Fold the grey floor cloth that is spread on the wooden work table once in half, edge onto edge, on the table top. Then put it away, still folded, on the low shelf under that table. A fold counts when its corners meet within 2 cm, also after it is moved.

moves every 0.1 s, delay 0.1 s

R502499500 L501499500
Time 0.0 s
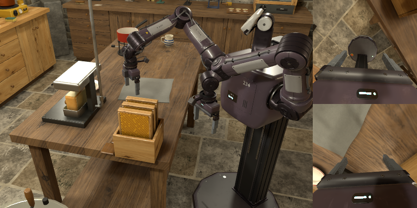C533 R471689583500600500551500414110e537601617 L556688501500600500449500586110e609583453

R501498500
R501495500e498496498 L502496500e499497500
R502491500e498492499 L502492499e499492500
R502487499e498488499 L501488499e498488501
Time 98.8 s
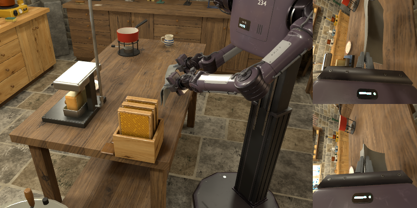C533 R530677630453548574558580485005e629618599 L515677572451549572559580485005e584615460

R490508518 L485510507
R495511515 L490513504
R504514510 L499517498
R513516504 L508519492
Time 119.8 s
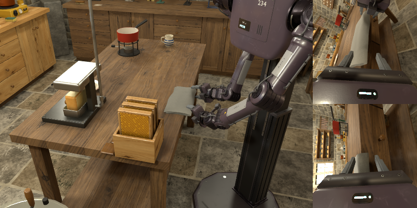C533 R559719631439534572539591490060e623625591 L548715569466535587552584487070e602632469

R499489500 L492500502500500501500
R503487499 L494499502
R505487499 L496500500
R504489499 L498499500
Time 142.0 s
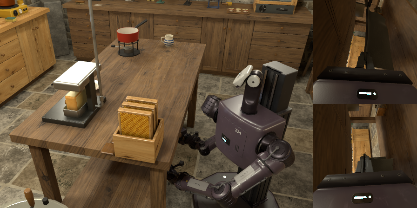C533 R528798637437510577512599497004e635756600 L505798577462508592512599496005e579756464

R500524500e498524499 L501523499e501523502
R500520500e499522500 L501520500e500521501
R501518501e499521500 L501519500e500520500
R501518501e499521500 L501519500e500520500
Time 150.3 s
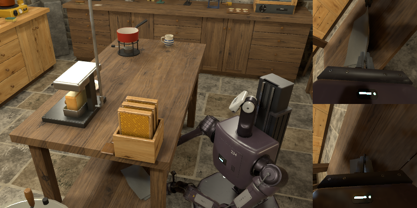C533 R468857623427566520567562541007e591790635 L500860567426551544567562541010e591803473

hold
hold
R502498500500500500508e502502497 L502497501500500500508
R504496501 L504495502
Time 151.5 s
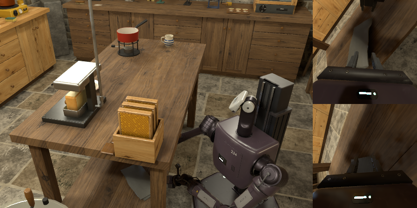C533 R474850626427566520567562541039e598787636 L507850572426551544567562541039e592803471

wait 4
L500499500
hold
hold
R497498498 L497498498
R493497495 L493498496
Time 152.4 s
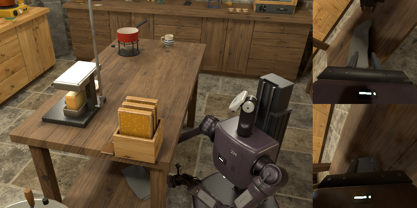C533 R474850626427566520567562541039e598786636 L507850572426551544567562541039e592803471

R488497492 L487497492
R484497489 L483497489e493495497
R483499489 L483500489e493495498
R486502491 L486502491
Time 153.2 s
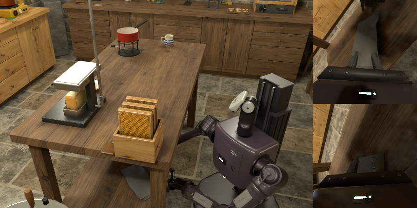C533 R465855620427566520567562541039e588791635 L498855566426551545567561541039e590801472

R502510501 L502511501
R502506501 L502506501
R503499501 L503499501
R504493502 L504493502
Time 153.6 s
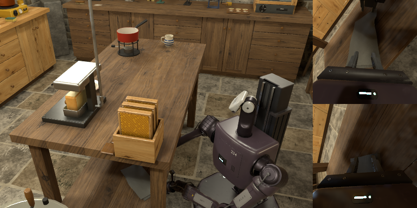C533 R466858620427566520567562541039e587792634 L499858567426551545567561541039e590802473

R507486503 L507487503
R508482504 L508483504
R507485505 L507485504
R505490503 L505490503
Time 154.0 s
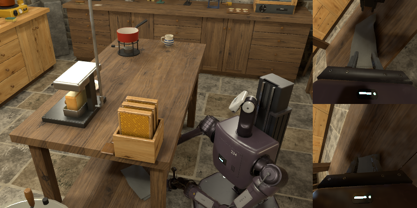C533 R469853622427566520567562541039e591789635 L501852568426551545567562541039e591802471

R503494501 L503494501
L501497500
hold
hold
R497496498502500499500 L498496498500498500500
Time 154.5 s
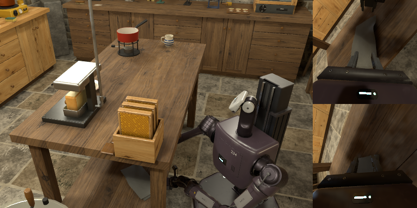C533 R470851623427566520567562541039e593788636 L502851569426551545567561541039e591802471

R493491495504501498490 L494491495499497499490
R486485490506502497500 L488485490499495499500
R481479487508503495481 L484479486499494499481e493493497
R478475485510504494500 L482475483499492498500e492492497
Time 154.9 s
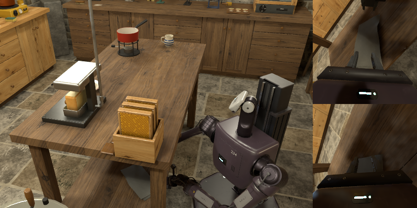C533 R466848620430567524569557543039e588789636 L499847566425552541566561544039e590802470

R477474484510504494472 L480474482499492498479
R476474484511503494500 L480474483499492498500
R476473484511503494485 L480474482498491498489
R478474484510503495500 L481475483498492498500
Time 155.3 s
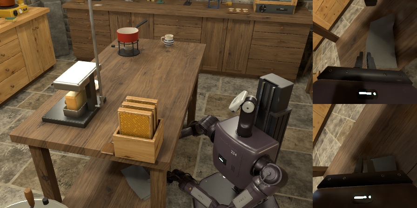C533 R456837613438568539577543547011e570792633 L491836559422555531562560550011e587799469

R480476486509503495500 L483477485499493498500
R485482490507502496500 L488483488499494499500
R491488493504501498500 L493488493
R497494497 L497494497500498500500
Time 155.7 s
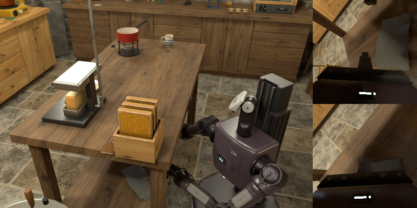C533 R446827607445566551582530549000e552793626 L483826552421558520558559556000e584796471

L500498499
hold
hold
hold
hold
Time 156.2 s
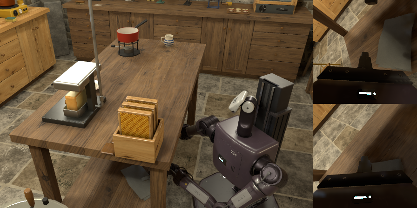C533 R446826606445566552582530549000e552793626 L482826551421558519557559557000e584796471

R500501500 L500501500
R500506500e498507499 L500506500e499506500
R501512500e499516499 L501513500e499515500
R501519500e499521499 L501519499e500521501
R501524500e499521500 L501523500e500522501
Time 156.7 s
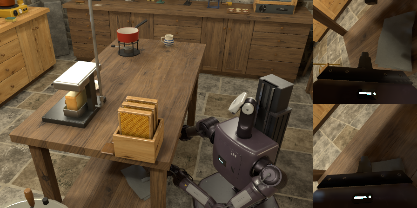C533 R446831606445566552582530549000e552799626 L482830551421558519557559557000e584802471

R500524500e499521500 L500525500e500522501
R500522500e499521499 L500523500e500521501
R500520500e499521499 L501520500e500521501
R501520500e499521499 L501520500e500521501
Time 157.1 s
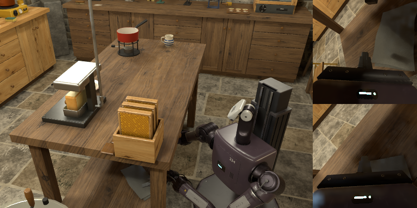C533 R446840606445566552582530549000e552806626 L482840551421558519557559557000e584809471

R501520500e500521499 L500520500e500521501
R501519500e500521499 L500519500e500521501
R501519499e499521499 L501518500e500521501
R500516500e499522498 L501516500e500521500
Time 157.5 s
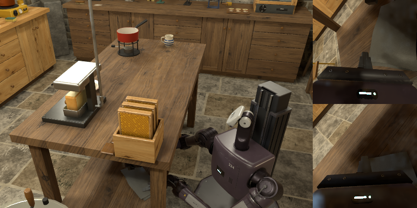C533 R446851606445566552582530549000e552818626 L482851551421558519557559557000e584821471

R500510500e500520497 L500511500e499517500
Re500511498
hold
hold
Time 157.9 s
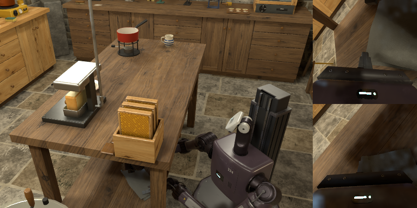C533 R446855606445566552582530549000e552823626 L482855551421558519557559557000e584825471

hold
hold
L499501498
L496503496
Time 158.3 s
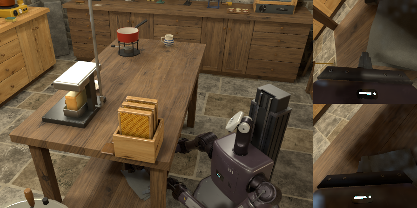C533 R446855606445566552582530549000e552823626 L482855551421558519557559557000e584825471

L491506494
L488508493
L490508494
L493507496
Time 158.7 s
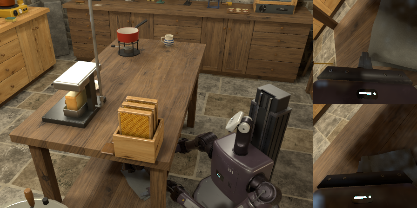C533 R446855606445566552582530549000e552823626 L478858549421558519557559557000e583825472

L496506497
L499505499
L501505500
L501505500
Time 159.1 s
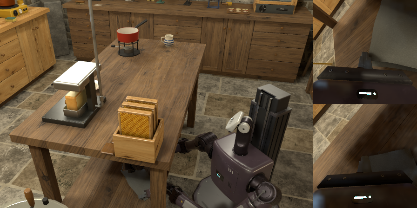C533 R446855606445566552582530549000e552823626 L476861548421558519557559557000e583825472

L501505500
L501504500
L500503500
L500504500
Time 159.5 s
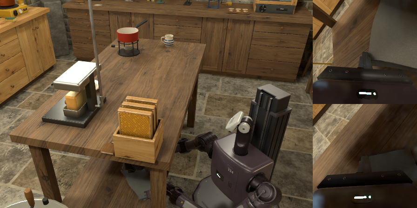C533 R446855606445566552582530549000e552823626 L477863548421558520557559557000e583825473

hold
L501504499
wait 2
L501503499
L502503498
L502502497
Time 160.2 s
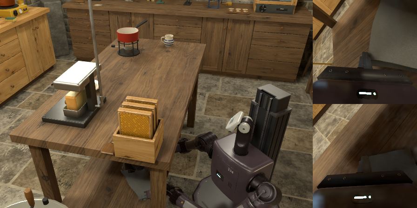C533 R446855606445566552582530549000e552823626 L476863548420557520557559557000e583825473

L503502496
L504502495
L505502494
L504502494
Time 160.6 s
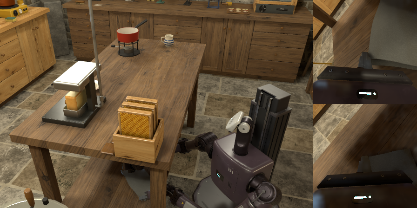C533 R446855606445566552582530549000e552823626 L478863547421557520557559557000e584826471

L504502495
L504502495
L504502495
L503502495
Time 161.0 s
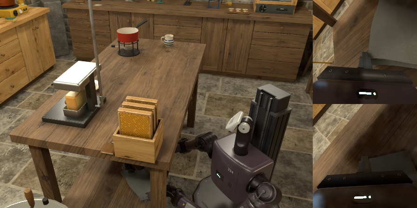C533 R446855606445566552582530549000e552823626 L479863545421557520557559557000e585826469

hold
hold
L501502498
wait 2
L501500498
L501497499
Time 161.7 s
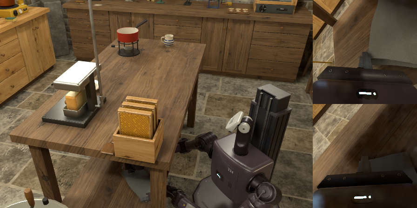C533 R446855606445566552582530549000e552823626 L479863544421557520557559557000e586826468

L502491500
L503486501
L505484503
L507485506
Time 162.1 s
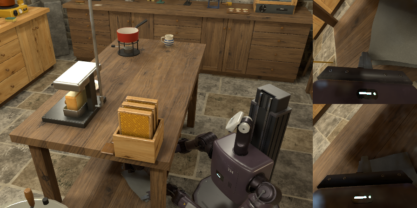C533 R446855606445566552582530549000e552823626 L480859545421558519557559557000e586826468

L506488506
L505492504
L503496502
hold
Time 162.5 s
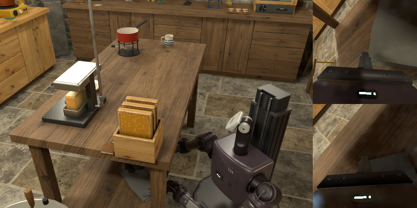C533 R446855606445566552582530549000e552823626 L483854547421558519557559557000e586826468

hold
R505499502500501499500 L500500500
R510500505499502497500 L499501499
R517502509498503495500 L497502498
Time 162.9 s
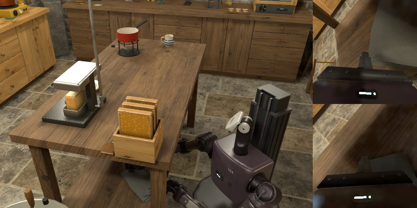C533 R448855607447567552583528548000e553825625 L483855547421558519557559557000e586826468

R524504513498503493500 L495503497
R529504515498504491500 L495504496
R530504516497505491500 L495504496
R529504515497504491500 L495505496
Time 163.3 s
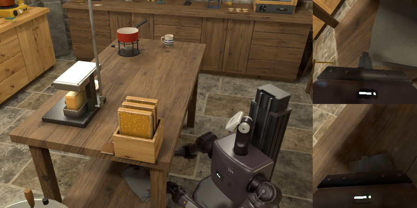C533 R458857613458574552588520543000e560831621 L481857545421558519557559557000e585826468

R527503514498504492500 L496504497
R520502510498503494500e511508491 L497502498
R512501506499502496500e507504495 L498501498
R506500503
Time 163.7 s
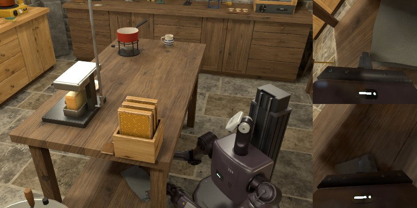C533 R468859619469581551592512538000e568838613 L479859544421558520557559557000e585826469

hold
hold
hold
R500499500 L500500500
R500500500 L500501500
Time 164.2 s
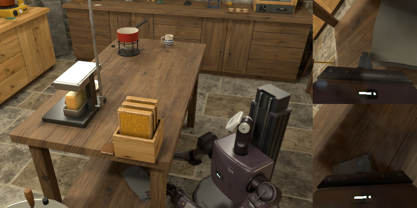C533 R469859619470580551592511537000e569838613 L478859544421558519557559557000e585826469

R500502500 L501502500
R500503500 L501503500
R500503500 L501504499
R501503500 L501504500
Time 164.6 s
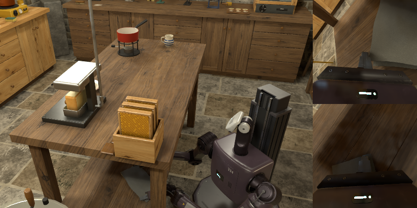C533 R469860619469580551592511537000e569838614 L479860544421558519557559557000e585826469

R501503500 L500505500
R500503500 L500504500
R500503500 L500504499
R500503500 L500503499
